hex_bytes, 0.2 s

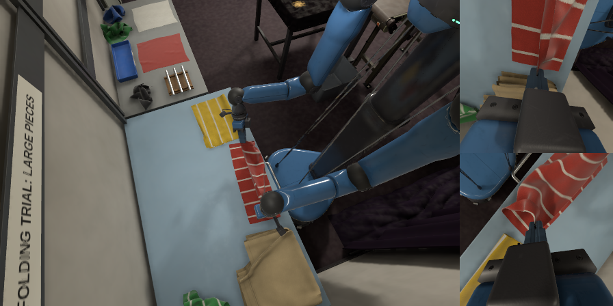R 28 935 486, 13 88 -46, -28 -41 -87, 3. L 112 935 138, 1 100 0, 97 -1 25, 3. Base. Camera 1826, -4 91 41, 100 4 0

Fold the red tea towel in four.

77F80387282C8367EDF9580479088578980C820FFF800800800
